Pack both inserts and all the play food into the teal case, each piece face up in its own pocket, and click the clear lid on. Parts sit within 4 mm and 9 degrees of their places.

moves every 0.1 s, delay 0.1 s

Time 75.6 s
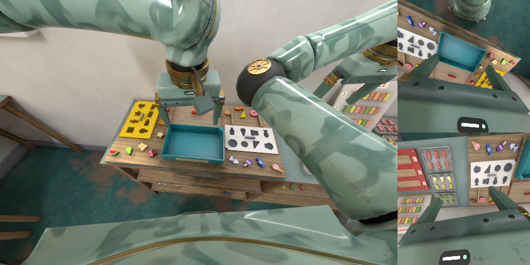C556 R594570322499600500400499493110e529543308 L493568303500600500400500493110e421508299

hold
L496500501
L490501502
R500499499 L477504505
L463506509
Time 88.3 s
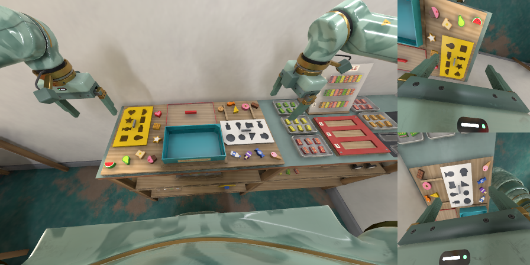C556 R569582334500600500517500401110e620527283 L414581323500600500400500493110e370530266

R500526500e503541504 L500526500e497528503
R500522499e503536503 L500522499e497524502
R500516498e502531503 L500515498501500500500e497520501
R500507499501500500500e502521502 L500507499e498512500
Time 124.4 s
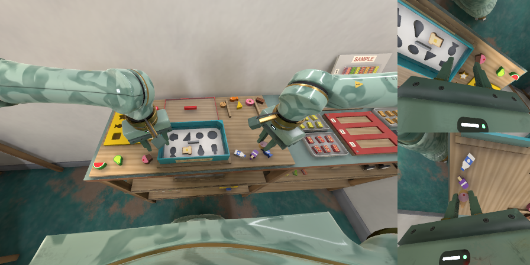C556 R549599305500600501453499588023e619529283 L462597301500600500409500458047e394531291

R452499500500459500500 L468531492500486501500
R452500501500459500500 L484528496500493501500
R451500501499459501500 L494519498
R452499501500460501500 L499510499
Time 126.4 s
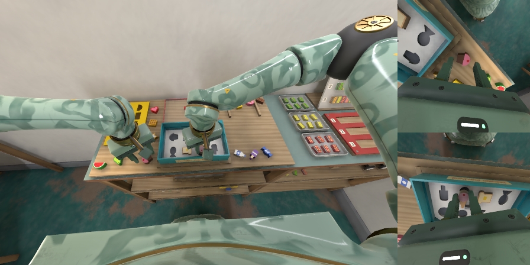C556 R500610305499600501407500462023e567528312 L450610299500600500418500442047e381539280

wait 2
R500502499500499500500 L500504500500501500500
R499506498500498500500 L499509501
R499507498 L499513500500501500500
R499505499 L500513500
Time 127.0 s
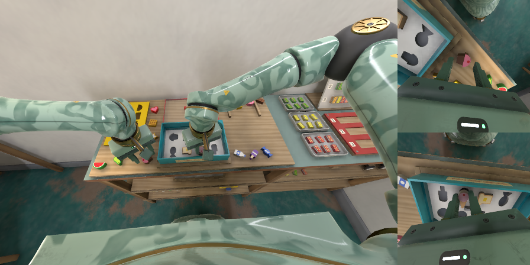C556 R499611305499600501408500461023e566529312 L450612299500600499418499443047e381540280

R500504499 L500510500
R500504499 L500506500
R500503499 L500503499
R500502500
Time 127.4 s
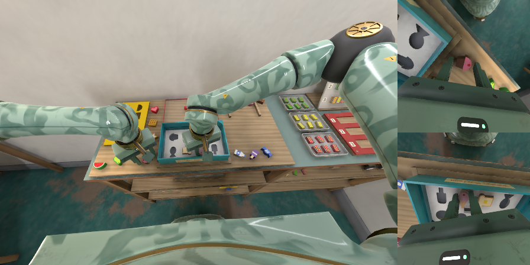C556 R499613305499600501408500461023e566530312 L450616299500600500418500443047e382543280

hold
hold
L500499500500500500483
hold
hold
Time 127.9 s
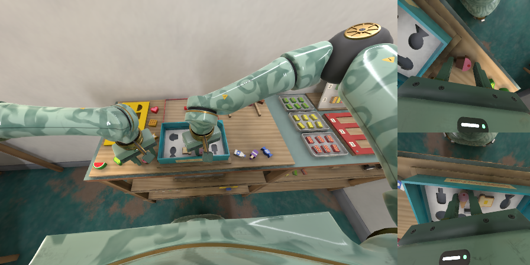C556 R499613305499600501408500461023e566531312 L450616299500600500418500443047e382543280

hold
hold
L500500499500500500495
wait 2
R500500499500500500510
R500500499500500500506
hold
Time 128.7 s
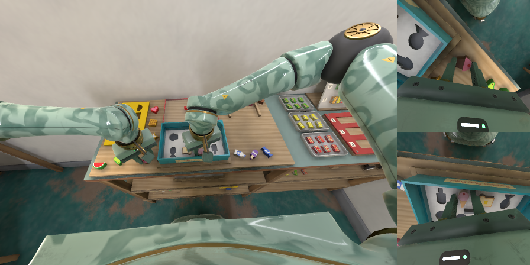C556 R499614305499600501408500461033e566531312 L450616299500600500418500443034e382543280

hold
R500495500 L500495500
R500486500 L500488500
R503476503500503500500 L503476502500502500500
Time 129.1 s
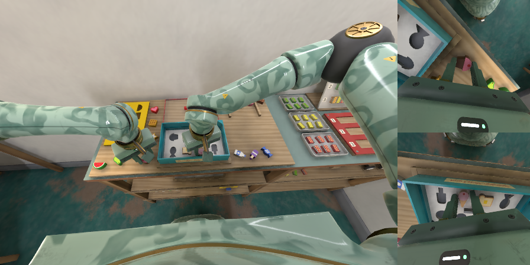C556 R499612305499600501408500461029e566530312 L450615299500600499418500443034e382543280

R508468509500508500500 L507462507500505500500
R518471521500516500500 L517458517500511500500
R530483533500526500500 L528465528500518500500
R540494544500535500525 L537477537500524500500
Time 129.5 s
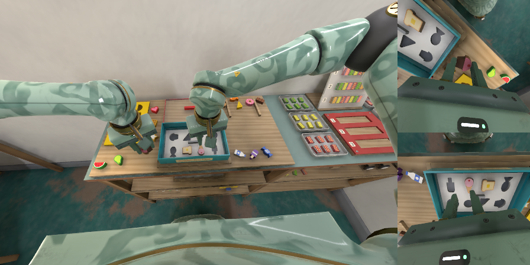C556 R504601311499600501403500476029e572523311 L455601304500600500412500453034e384535283

R545499550500540500500 L541489542500527500500
R546500551500541500500 L536502537500525500500e539513525
R545500551500541500500 L526512527501518500500
R545500552500541499500 L515521516501511499500
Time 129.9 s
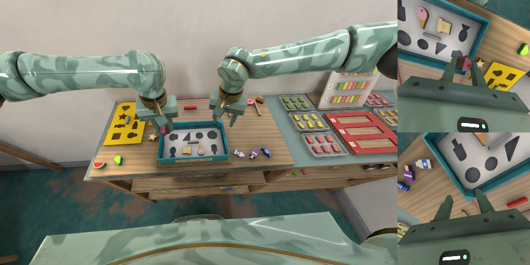C556 R522600332499600500406499533054e586524307 L470597319499600498401499487034e400534295

R546500552500541499500 L506529507
R546501552501541499500 L501529501501501500500
R546502552501541499500 L499522499
R545506551501540499500 L499512499
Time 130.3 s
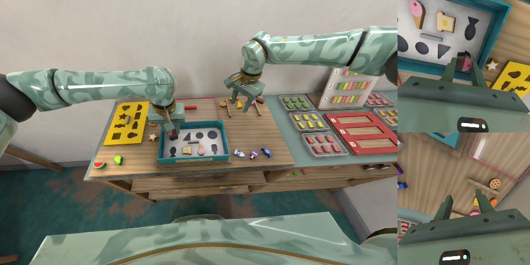C556 R542600354499600500440500580054e592527305 L473608322500600499400500494034e405542297

R542515548501538500500
R534520540501531499500 L500501499
R524519527501522499500
R512512515502512499500
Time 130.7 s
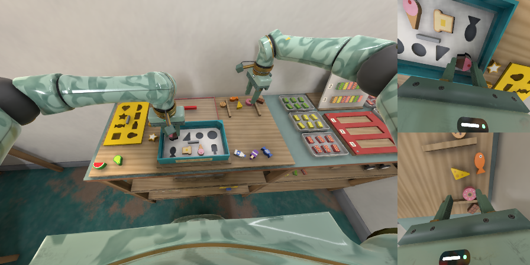C556 R558607372499600499486501599054e587534307 L472610322500600499400500494034e405544297

R504505506
hold
R499500500500500500500
hold
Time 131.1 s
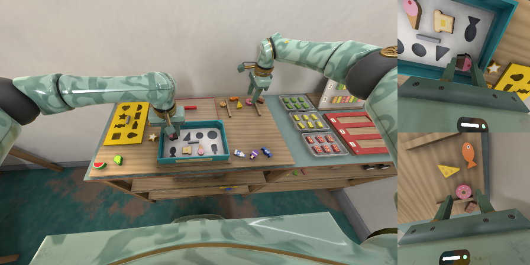C556 R560609375499600500493500600054e585537308 L472610322500600499400500493034e405544297

hold
hold
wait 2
R499504499 L500502499
R498508499 L500505499
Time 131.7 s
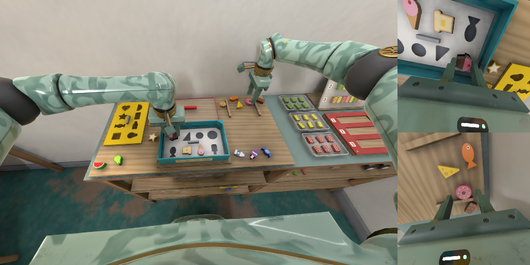C556 R560609375499600500493500600054e585537308 L472610322500600499400500493034e405544297

R499511499 L500506499
R500511499 L500505500
R500510499 L500504499
R500506500 L500503499
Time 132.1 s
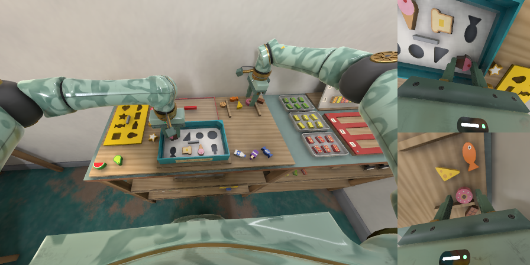C556 R559614374499600500493500600054e584540308 L472613322500600499400499493034e405545297

R500502500 L500502499
L500502500
R500500499
hold
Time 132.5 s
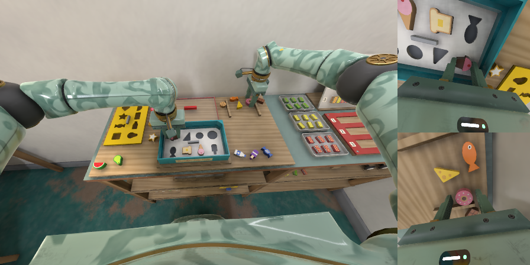C556 R559615374499600500493500600054e583541309 L472614322500600499400499493034e405546297

R500500499500500500481
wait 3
R500499500500500500495
hold
hold
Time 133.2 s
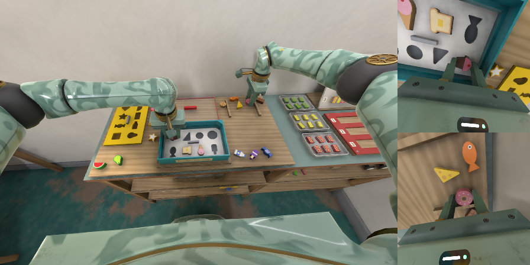C556 R559615374499600500493500600039e583541309 L472614322500600499400500493034e406546297

hold
L500500499500500500510
L500500499500500500505
hold
L500499500
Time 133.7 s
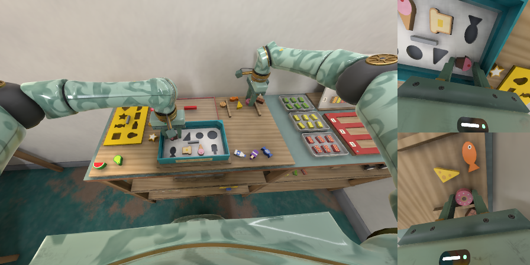C556 R559615374499600500493500600039e583541309 L472614322500600499400500493039e406547297

R497495496500498500500 L500494500
R492488491500496500500 L500486500
R483475481500491500500 L499476499
R470461469500484500500 L497467500
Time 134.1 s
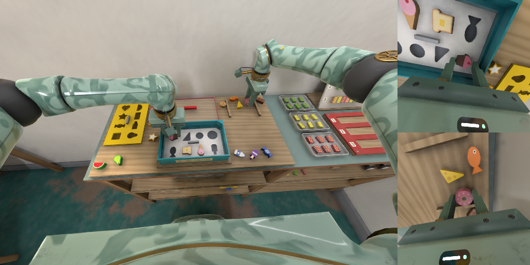C556 R557612372499600500489500599039e585539308 L472610322500600499400500494039e405545297

R461458459500479500500 L488469504
R455466454499476500500 L474480510
R452480451499475500500 L458492517500500500483
R451491451499474500500 L445498523e468506480
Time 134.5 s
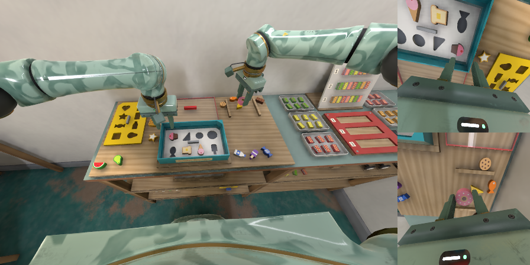C556 R541597355500600501460499591039e591528305 L465600325500600500400500494039e401538295

R452497450499474501500 L437500526
R452499450498474501500 L434501526
R455504453499476500500 L435506526
R461511460499479500500 L439515525
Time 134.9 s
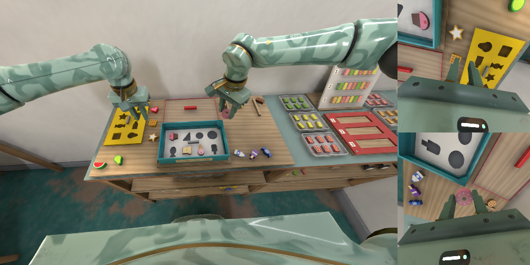C556 R521597335500600501429499571039e587524307 L439601336500600499400500494022e388540287

R471521470499485501500 L450520520
R483529482499491501500 L466518514
R493528491 L481512508
R498521497500499500500
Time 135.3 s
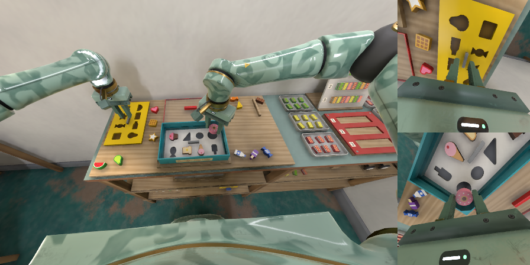C556 R511606324500600499417500556039e579528310 L421608343500600499400500494022e384544282

R500512499
L501500500
hold
hold
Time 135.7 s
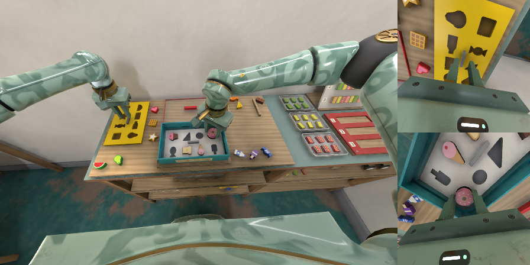C556 R511611324500600500417500556039e578532310 L420609344500600499400500494022e383545282

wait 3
R500501500500499500500 L500499499
R499502499
R499504499
R500504499
R500504499
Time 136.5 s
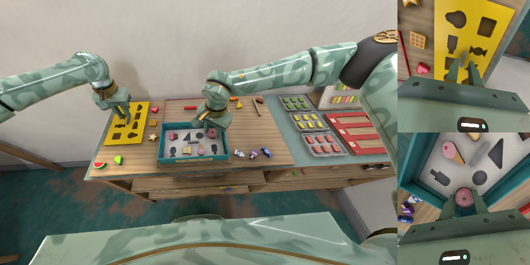C556 R510611324500600500416500555039e577532311 L420609344500600499400500494022e383545282

R500504500
R500503500
R501502500
hold
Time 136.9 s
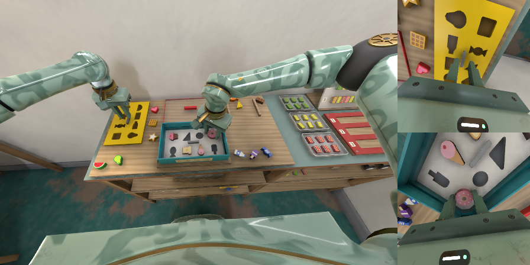C556 R510613324499600500416500555039e577534311 L420609344500600499400500494022e383545282

hold
hold
R500499499500500500510
R500499499500500500506
hold
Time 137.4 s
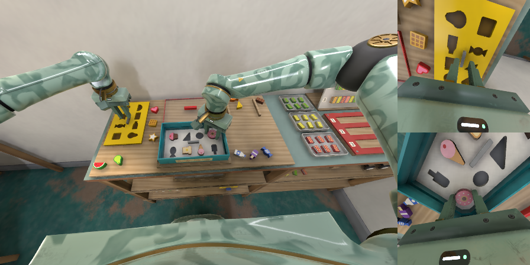C556 R510614324499600500416500555044e577534311 L420609344500600499400500494022e383545282

hold
R500495500
R500486500
R501474499
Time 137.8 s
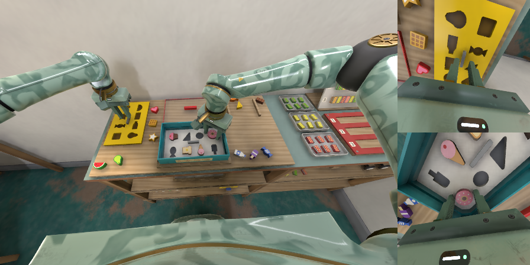C556 R510613324500600500416500555045e577533311 L420609344500600499400500494022e383545282

R503464498
R512465493500502500500
R527478486500503500500
R543492478500505500489
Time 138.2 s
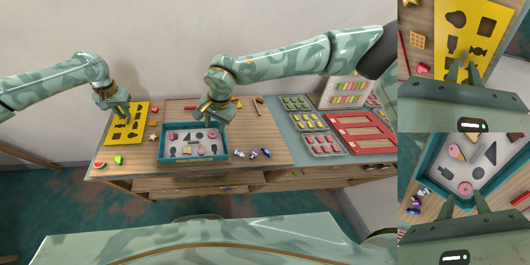C556 R513600323499600500417500556045e581525309 L420609344500600499400500494022e383545282

R557501472500506500500
R562510469500507500500
R561521469500507500500
R551526473499506500500
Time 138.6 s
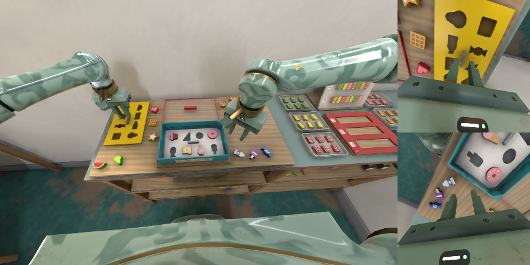C556 R534600313499600501422498562034e602525298 L420609344500600499400500494022e383545282

R535522481499504500500
R519514489
R508506495500501499500
hold
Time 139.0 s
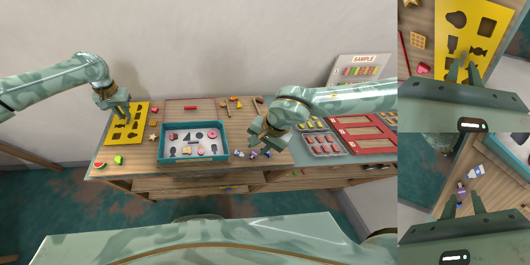C556 R549609305498600501425498567034e616530287 L420609344500600499400500494022e383545282

hold
hold
hold
R501504500
R501509500
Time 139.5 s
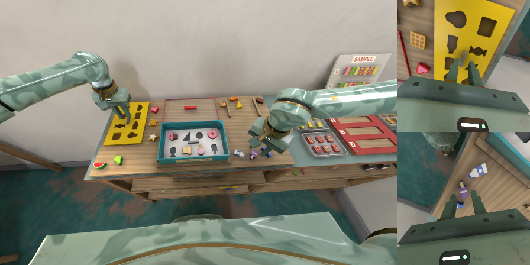C556 R550609305499600501426499567034e617530286 L420609344500600499400500494022e383545282

R501512499
R500512499
R500509500
R500507500
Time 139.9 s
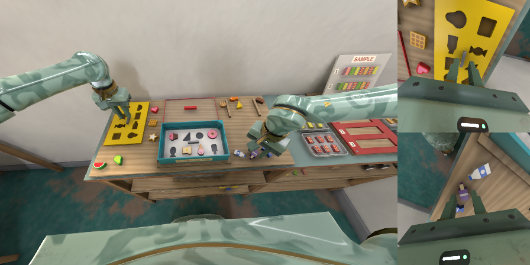C556 R550614305499600501426499567034e616532287 L420609344500600499400500494022e383545282

hold
hold
hold
R500499499500501500481
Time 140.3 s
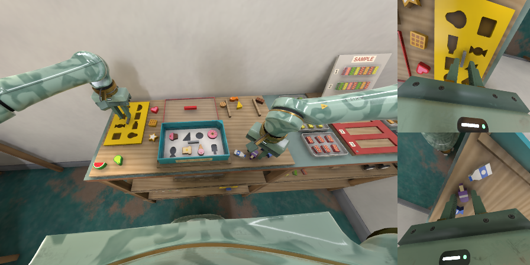C556 R550615305499600501426499567034e616533288 L420609344500600499400500494022e383545282

hold
R500500499500500500500
hold
R500500500500500500495
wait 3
R498491500500498500500
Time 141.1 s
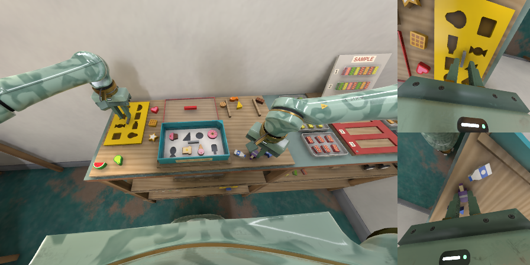C556 R550615305499600501426499568019e616533288 L420609344500600499400500494022e383545282

R493480501500495500500
R479464503500488500500
R464456505500479500500
R448463507500469500500
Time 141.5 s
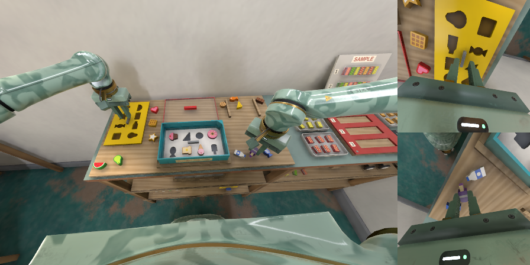C556 R546608305499600501421499561019e614529289 L420609344500600499400500494022e383545282

R438478509500462500500
R438495509500462500500
R445509508500467501500
R462523505500477501500
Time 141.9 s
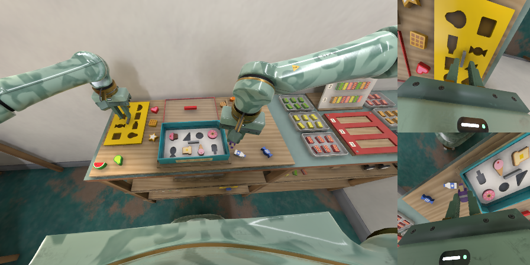C556 R523597309500600500401500516019e593521303 L420609344500600499400500494022e383545282

R480531502500487501500
R493528501
R498520500
R500510500501500500500
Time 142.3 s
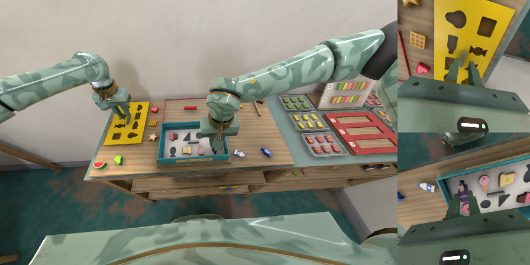C556 R512608310499600499400499493019e580527309 L420609344500600499400500494022e383545282

hold
hold
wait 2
R500502499
R500504499500499500500
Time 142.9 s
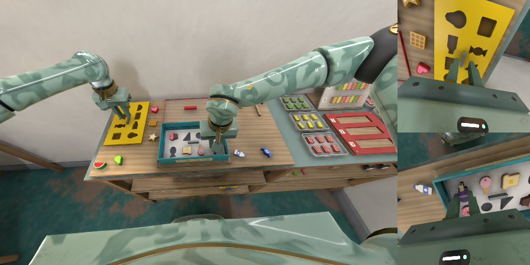C556 R512610310499600500400499493019e580529310 L420609344500600499400500494022e383545282

R500504499
R500504500
R500504500
R500504499
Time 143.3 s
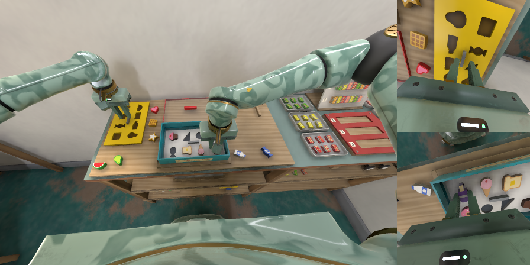C556 R512612310499600500400499492019e579530310 L420609344500600499400500494022e383545282

R500503499
R500502500
R500501500
hold
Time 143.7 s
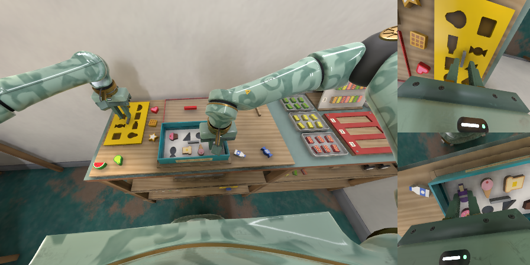C556 R512614310499600500400499492019e579531310 L420609344500600499400500494022e383545282

hold
R501500499500500500510
R501500499500500500506
hold
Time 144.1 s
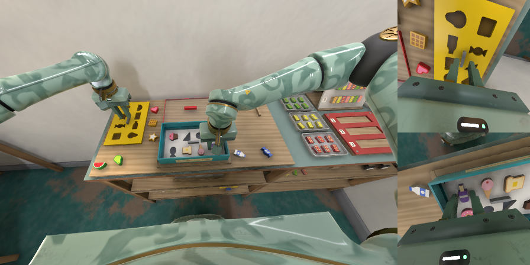C556 R512614310499600500400499492026e579531310 L420609344500600499400500494022e383545282

hold
R500495500
R500488500
R501478503501500500500
R504469509502500500500
